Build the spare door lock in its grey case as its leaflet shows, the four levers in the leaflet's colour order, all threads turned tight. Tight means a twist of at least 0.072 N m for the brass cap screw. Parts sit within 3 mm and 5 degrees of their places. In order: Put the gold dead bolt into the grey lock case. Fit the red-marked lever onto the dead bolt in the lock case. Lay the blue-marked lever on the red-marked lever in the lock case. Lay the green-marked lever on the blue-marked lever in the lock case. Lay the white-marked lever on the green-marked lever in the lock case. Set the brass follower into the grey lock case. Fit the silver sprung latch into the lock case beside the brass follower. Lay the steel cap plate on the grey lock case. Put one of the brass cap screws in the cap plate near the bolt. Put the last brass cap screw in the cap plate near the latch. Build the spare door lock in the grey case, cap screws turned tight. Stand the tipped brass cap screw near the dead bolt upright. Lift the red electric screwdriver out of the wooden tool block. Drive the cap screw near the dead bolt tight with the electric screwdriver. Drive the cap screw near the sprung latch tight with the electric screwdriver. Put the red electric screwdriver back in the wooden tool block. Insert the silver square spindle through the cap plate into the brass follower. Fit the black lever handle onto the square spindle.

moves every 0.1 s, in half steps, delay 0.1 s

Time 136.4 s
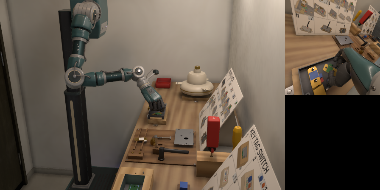C520 R518658633517598509555498417020t517523606i517571607m506544574r490540566l479539559e414610630

R498506501
R497508502
R497508502
hold
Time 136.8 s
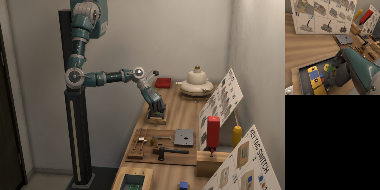C520 R518660633517598509555498417020t517523606i517571607m506544574r490540566l479539559e414611630

hold
hold
R499506503
R501512502498502501500
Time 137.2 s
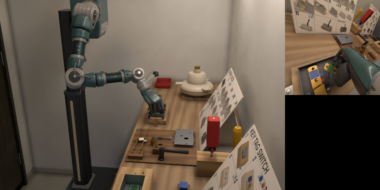C520 R518661633517598509555498417020t517523606i517571607m506544574r490540566l479539559e414611630

R501512502
R499510503
R499510503
R501510502
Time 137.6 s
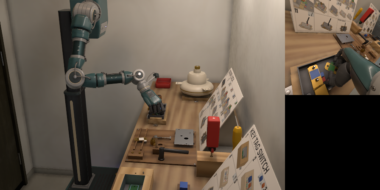C520 R518663633517598508555498416019t517523606i517571607m506544574r490540566l479539559e414611631

R501506502
hold
Ri500502501
Rt499499500
hold
R501502502t499497500i499504501
R501500502t499496500i499505501m499500500
R501498502
Rt498496501i499505501
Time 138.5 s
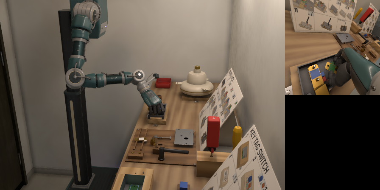C520 R518663633517598508554497416020t517522606i517571608m506544574r490540566l479539559e414612632

R501500502t498496501i499506501
R501502502
R500504500m501500500
Ri499506501
Rt497496501i499507501
Rt497496500
hold
Rt496495500i499507501
R502498499t497495500i499508501
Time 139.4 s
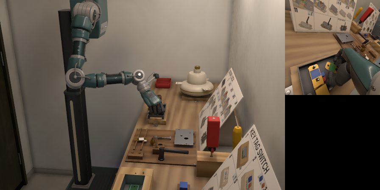C520 R518664633517598508554497416021t518522606i517572608m506544574r490540566l479539559e414612632

R502494499
hold
R502494499t497497500i500501500
R502498499t498501500i500497499m500500498r500500498l500500498
R502500499t499504499i501493498m500500497r500500497l501500497
